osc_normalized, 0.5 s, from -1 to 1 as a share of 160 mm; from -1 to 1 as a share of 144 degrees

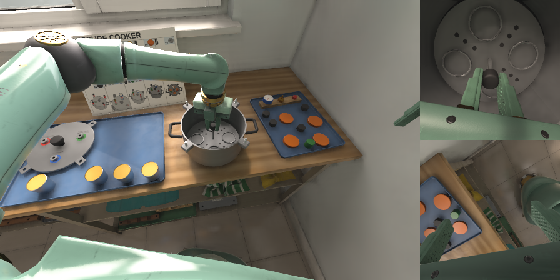R 419 -400 1029, 0 1 -100, -100 -1 0, 110. L 532 52 877, 1 -1 -100, -13 -99 1, 21. Base. Head 8 54. Camera 158 10 1316, 58 8 -81, 14 -99 0

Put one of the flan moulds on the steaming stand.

[0.000, 0.000, 0.000, 0.000, 0.000, 0.000, -1.00, 0.000, -0.001, -0.006, 0.000, 0.000, 0.000, -0.20, 0.000, 0.000, 0.000, 0.000, 0.000]
